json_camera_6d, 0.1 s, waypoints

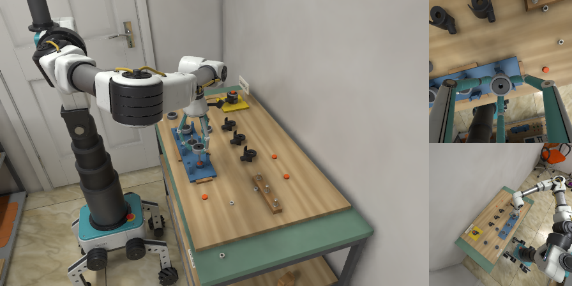R -56 15 1114, 3 81 58, -47 53 -71, 43, tips 0 -28 199, 24 15 199, -23 14 199. Base. Camera 782, -3 -81 -59
{"arm": {"position": [-0.056, 0.015, 1.114], "rotation": [0.883, 0.250, -0.397, -0.468, 0.527, -0.709], "gripper": 0.043, "thumb": [0.000, -0.028, 0.199], "index": [0.024, 0.015, 0.199], "middle": [-0.023, 0.014, 0.199]}, "base": [0.000, 0.000, 0.000]}

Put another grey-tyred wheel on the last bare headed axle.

{"arm": {"position": [-0.057, 0.021, 1.119], "rotation": [0.887, 0.245, -0.392, -0.461, 0.532, -0.710], "gripper": 0.029, "thumb": [0.000, -0.012, 0.194], "index": [0.003, 0.003, 0.191], "middle": [-0.003, 0.002, 0.193]}, "base": [0.000, 0.000, 0.000]}
